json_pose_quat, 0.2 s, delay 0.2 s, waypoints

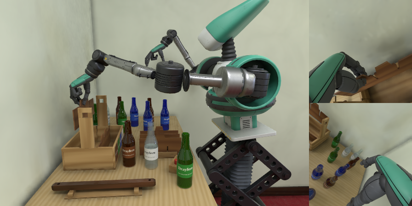R 362 -437 1200, 0 0 -100, 100 0 0, 96, tips 15 -12 123, 23 106 124, 6 106 125, -10 40 66, -21 39 60. L 713 18 1049, 1 -5 -100, -100 -3 -1, 0, tips 15 -38 124, 24 -52 125, 7 -53 125, -11 -43 56, -22 -42 51. Base. Camera 411 916 1238, -3 -98 -21, -100 3 -1
{"right": {"position": [0.362, -0.437, 1.200], "rotation": [0.001, -0.707, -0.707, 0.000], "gripper": 0.096, "thumb": [0.015, -0.012, 0.123], "index": [0.023, 0.106, 0.124], "middle": [0.006, 0.106, 0.125], "ring": [-0.010, 0.040, 0.066], "little": [-0.021, 0.039, 0.060]}, "left": {"position": [0.713, 0.018, 1.049], "rotation": [0.014, 0.718, -0.696, 0.021], "gripper": 0.000, "thumb": [0.015, -0.038, 0.124], "index": [0.024, -0.052, 0.125], "middle": [0.007, -0.053, 0.125], "ring": [-0.011, -0.043, 0.056], "little": [-0.022, -0.042, 0.051]}, "base": [0.000, 0.000, 0.000]}

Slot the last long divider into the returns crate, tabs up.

{"right": {"position": [0.362, -0.438, 1.200], "rotation": [0.000, -0.707, -0.707, 0.000], "middle": [0.005, 0.106, 0.125]}, "left": {"position": [0.714, 0.017, 0.999], "rotation": [0.014, 0.718, -0.696, 0.022], "thumb": [0.017, -0.053, 0.119], "index": [0.022, -0.044, 0.123], "middle": [0.006, -0.046, 0.122], "ring": [-0.010, -0.042, 0.056]}}
